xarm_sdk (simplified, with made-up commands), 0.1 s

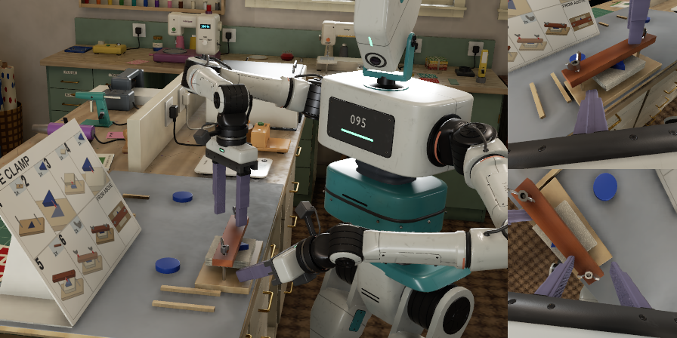R 424 -92 120, -1 0 -100, 1 -100 0, 70. L 496 62 62, 24 -82 -52, -96 -28 -1, 0. Base. Camera 1240 1056 732, -57 -75 -34, -80 60 3
right.set_servo_cartesian([424.4, -92.4, 120.3, -179.7, 0.3, 0.4])
right.set_gripper_position(468)
left.set_servo_cartesian([495.7, 61.9, 62.4, -179.2, -58.7, -74.4])
left.set_gripper_position(0)
base.move(0.0, 0.0, 0.0)

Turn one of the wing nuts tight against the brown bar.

right.set_servo_cartesian([433.6, -116.4, 120.1, -179.7, 0.2, 0.3])
left.set_servo_cartesian([494.4, 62.6, 55.5, -179.9, -57.7, -74.0])
base.move(0.0, -0.1, 0.0)
